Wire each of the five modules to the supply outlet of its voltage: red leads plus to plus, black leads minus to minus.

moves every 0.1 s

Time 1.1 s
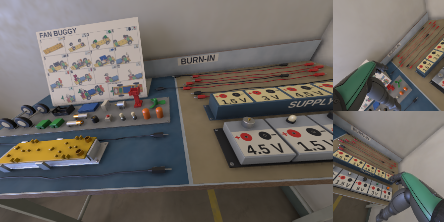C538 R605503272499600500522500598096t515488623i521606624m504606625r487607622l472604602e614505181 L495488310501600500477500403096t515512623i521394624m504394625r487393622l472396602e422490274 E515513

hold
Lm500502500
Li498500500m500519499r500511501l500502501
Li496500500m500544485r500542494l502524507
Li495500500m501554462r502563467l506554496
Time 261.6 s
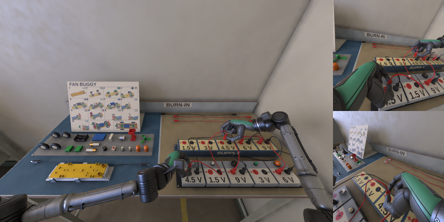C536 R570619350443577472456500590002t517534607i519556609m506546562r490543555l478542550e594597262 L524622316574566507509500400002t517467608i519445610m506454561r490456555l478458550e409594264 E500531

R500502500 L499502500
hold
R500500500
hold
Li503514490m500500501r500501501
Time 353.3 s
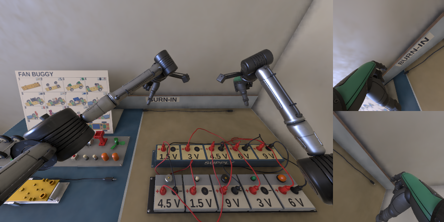C540 R587582371541591496507501600071t515488623i515605624m506543574r490541566l479539559e594576278 L477582371459591495520504402072t515512623i515394623m506456575r490460566l479461559e441561294 E500531

R505519509496496491500 L491518506494507509500
R507521512496496490500 L489521507493508509500
R507527512496496490500 L489528508493509509500
R506533511496496491500 L490533507494508508500
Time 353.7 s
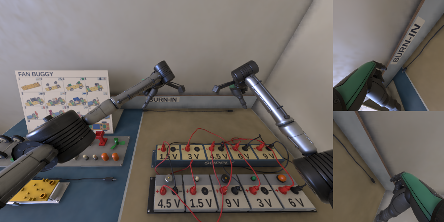C540 R590593375554584493502507600071t515488623i515605624m506543574r490541566l479539559e592576279 L472593374445583491508494400072t515512623i515394623m506456575r490460566l479461559e442562294 E500531

R505536508497496492500 L493536505495506507500
R503534505498497494500 L495534503497505505500
R501529502499498496500 L498529501498504504500
R501524501499499497500 L499524500
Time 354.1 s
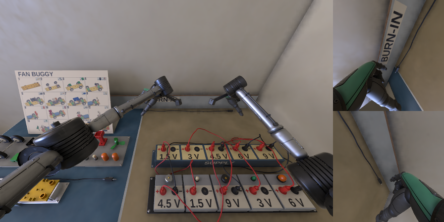C540 R591605377561579493499510599071t515488623i515605624m506543574r490541566l479539559e591579278 L470605376440579491503490400072t515512623i515394623m506456575r490460566l479461559e443566292 E500531

R500519501 L500519500499501501500
R500516500 L500515500
R500510500 L500510500
hold
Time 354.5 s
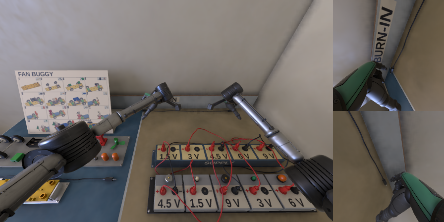C540 R591611378562578492499511599071t515488623i515605624m506543574r490541566l479539559e590581277 L470612376439578491502489401072t515512623i515394623m506456575r490460566l479461559e444569292 E500531

hold
hold
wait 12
R500506504 L500505504
R500511507 L500511508
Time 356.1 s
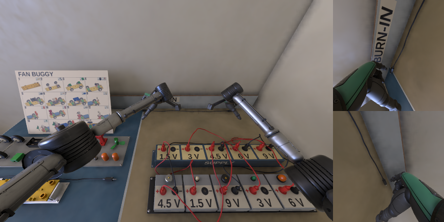C540 R592612378562578493499510599071t515488623i515605624m506543574r490541566l479539559e589581278 L470612376439578491502490401072t515512623i515394623m506456575r490460566l479461559e445569292 E500531

R500515506 L501515507
R500514502 L501514503
R500511499 L500510499
R500505497 L500506497
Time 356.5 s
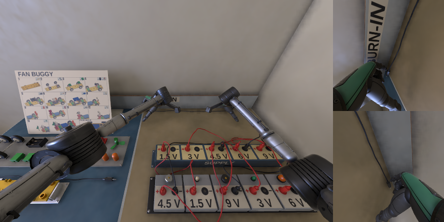C540 R591618380562578492499511599071t515488623i515605624m506543574r490541566l479539559e587582278 L470618378439578490502489401072t515512623i515394623m506456575r490460566l479461559e448569291 E500531

R500502492 L500503493
R500501487 L500501490
R500500484 L500500487e487503499
R500499483i501500500 L500500486
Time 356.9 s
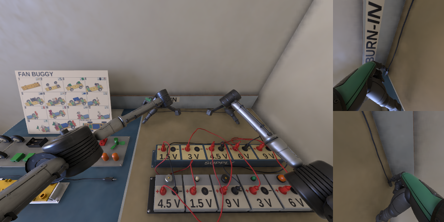C540 R592618375562578493499510599071t515488623i515606624m506543574r490541566l479539559e590584275 L470619375439578491502490401073t515512623i514393623m506456575r490460566l479461559e444571291 E500531

R500499482 L500500486i501502501
R500499483 L500500485
R500493491 L500500485
R500485501 L500499487
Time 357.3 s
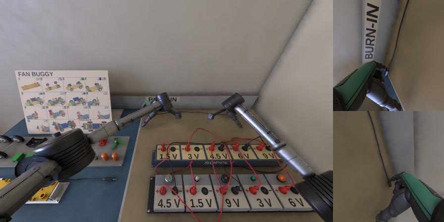C540 R592618370562578493499510599071t515488623i516606624m506543574r490541566l479539559e594586270 L470618369439578491502490401072t515512623i515393623m506456575r490460566l479461559e439573289 E500531

R500477513 L499493494i501503501
R499474520 L500486502
R499482515 L500478512i501500500
R500492506 L500475518i500498499
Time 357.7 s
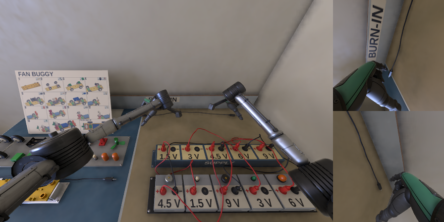C540 R591609375562578492499511599071t515488623i516606624m506543574r490541566l479539559e591581276 L470614369439578491502490401071t515512623i516396624m506456575r490460566l479461559e439572290 E500531

L500481515
L500491507i499499500
hold
hold
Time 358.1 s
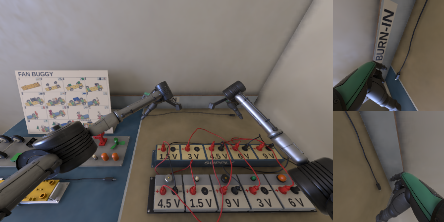C540 R591608375562578493499511599071t515488623i516606624m506543574r490541566l479539559e591581276 L470609373439578490502489401072t515512623i515394623m506456575r490460566l479461559e441569292 E500531

R500500500 L500499500
hold
hold
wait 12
Le497493502
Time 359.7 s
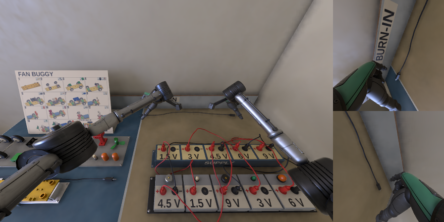C540 R591609375562578493499510599071t515488623i516606624m506543574r490541566l479539559e591581276 L470609373439578491502490401072t515512623i515394624m506456575r490460566l479461559e442568292 E500531

Le494486505
Re503497500 Le494481506
L499500500e495481506
Le496480505
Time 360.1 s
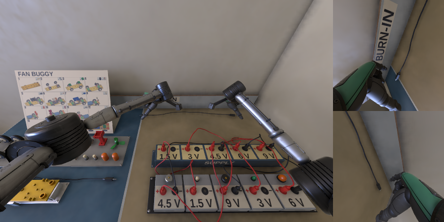C540 R592608375562578493499510599071t515488623i516606624m506543574r490541566l479539559e592581276 L470609373439578491502490401072t515512623i515394624m506456575r490460566l479461559e439562294 E500531

hold
hold
hold
hold
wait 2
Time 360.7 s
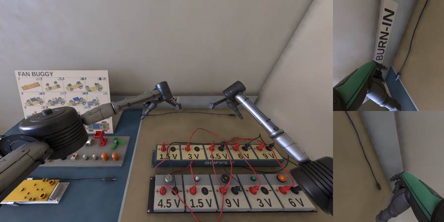C540 R592609375562578493499510599071t515488623i516606624m506543574r490541566l479539559e592581276 L470609373439578491502490401072t515512623i515394624m506456575r490460566l479461559e439559294 E500531

R500493500500500501500t500509502i499490502 L500493500500500499500t500490501i500504501
R500487501500501502500t500515502i499484502 L499487500500500498500t500485502i500509502
R501481501500501503500t500515499i500484496 L498481501500499497500t500485498i500511501
R501479501500502503500t500511494i500489491 L498479502500499497500t500487492i500513496
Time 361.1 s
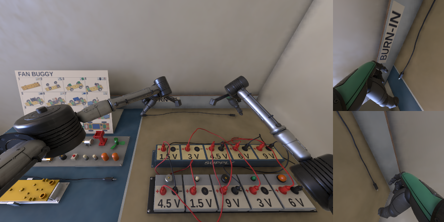C540 R592603376559580492499511599046t515504624i515587623m506543574r490541566l479539559e592579277 L470604373441580490502489401050t515496623i515406625m506456575r490460566l479461559e437558295 E500531

R503473502500502504500t500510487i501490483 L497473503500499497500t501487485i500512492
R503469504500502505500t501510485i501490487 L497469504499499496500t500491486i500512485e495484502
R506472507500504507500t501510489i501490493 L494472507499498493500t501490491i501511487
R507483509499505509500t501512494i501490499 L491482510499497490500t501490496i501510492
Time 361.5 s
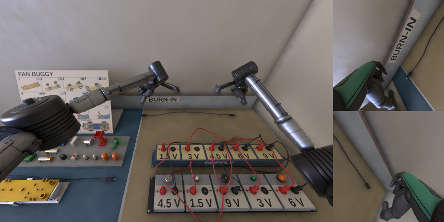C540 R593593378552585489503511599026t516517608i516574608m506543574r490541566l479539559e591574281 L468593375448585489503489401027t516482608i516423609m506456575r490460566l479461559e436552295 E500531

R507509509499505510500i501495500 L490509509499497490500t501491498i501509497
R506532507500504508500t501504499i501495500 L493534507499498492500t500497499i501506499
R504544504500503506500t500504500i500498500 L496545504499499494500t500498500i501506500
R503539502500502504500t500502499i501493497m500500499r500500499l500500499 L498539503500499496500t500501500
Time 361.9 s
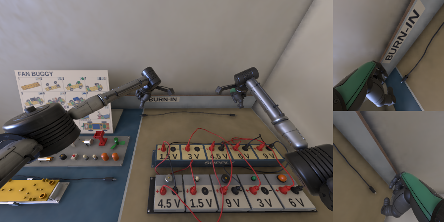C540 R595603380543589486507513599016t517525607i517568608m506543574r490541566l479539559e589575282 L466603378457589486504487401017t517476606i517431608m506456575r490460566l479461559e434557294 E500531

R501532501500501503500t500499500i500498500m501500500r500499500l500499500 L499531501501499497500t500499500
R501525500t500501500i500499500m500500501 L500525499500500498500t500497500
R500520500501501501500t501509497i502492497m500500499r500500499l500500499 L499520499500500499500t500499500i500502499
R500516500t500501500i500501500m499500500r500501500l500501500 L500517500t501495498i501506497m500500498r500500498l500500499
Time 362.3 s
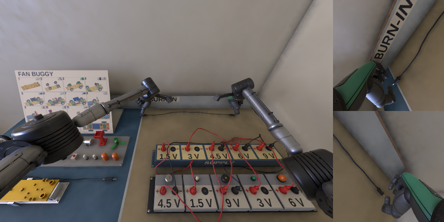C540 R595615381540591485508513599007t517530605i519561606m506543573r490540565l479539559e588578281 L466615378460590486505487401013t517474606i518435608m506456574r490460566l479461559e435562293 E500531

R500510500500500500500t500500501i499503501l500500501 L500510500t500500499i500501499m499500500r499500500l500501500
Rm500500501r500500501 L500504500t500499500i499498501r500500501l500500501
Lm500500501l500500501
hold
hold
